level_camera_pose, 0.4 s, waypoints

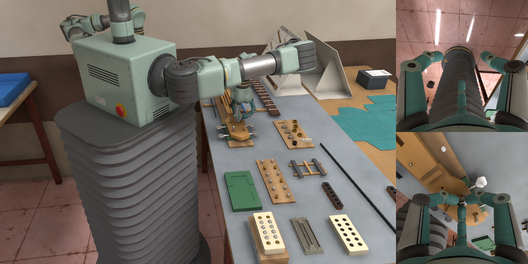R 168 654 1103, 1 100 -2, 55 -2 -83, 16, tips 0 -15 132, 14 7 133, -15 8 133. L -283 521 1397, 1 100 0, 76 0 64, 80, tips 0 48 147, 42 -24 146, -41 -24 146. Base. Camera 709, -1 55 84, 100 2 0
R542664526501600498555498417016t500500500i500500500m500500500 L429630599501600500576500564080t500500500i500500500m500500500 B500500500

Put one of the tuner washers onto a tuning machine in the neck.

R542668526500600500555500417014i500500499
